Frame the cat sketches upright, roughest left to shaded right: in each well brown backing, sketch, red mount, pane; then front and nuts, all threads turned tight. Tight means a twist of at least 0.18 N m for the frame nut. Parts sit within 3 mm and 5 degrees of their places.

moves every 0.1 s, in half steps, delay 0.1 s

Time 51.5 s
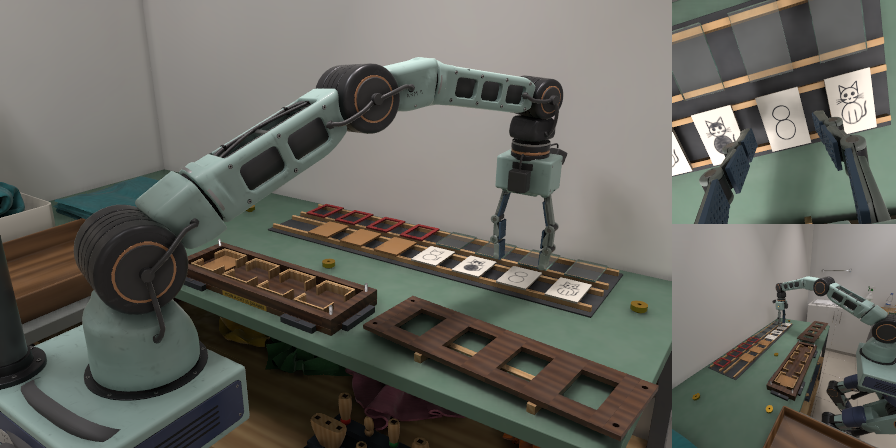C519 R583607511499600500579501439070e508527467

hold
hold
hold
R497518501497500501500
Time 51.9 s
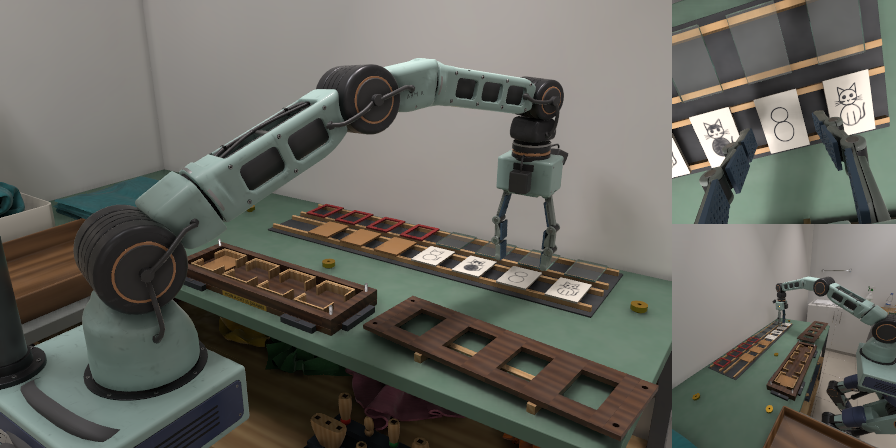C519 R584607511500600500579500439070e508527467

R496536500
R496538500
R498524499
R500514500
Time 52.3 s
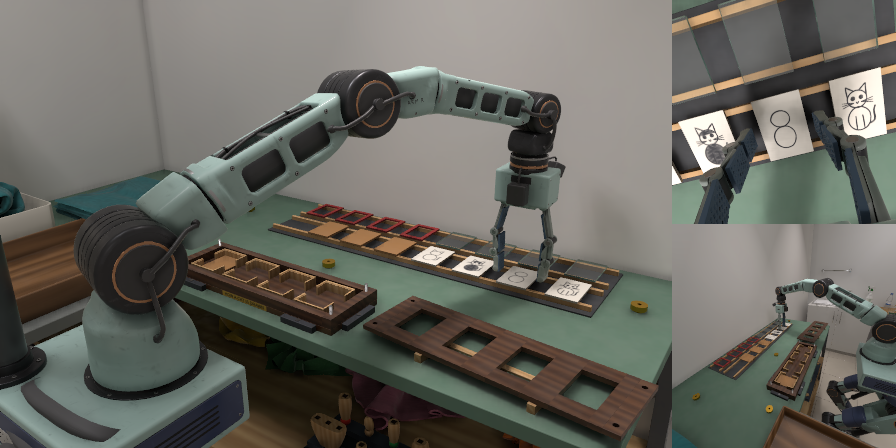C519 R583613511499600499579500439070e508529468

R500508500
R500504500
hold
hold
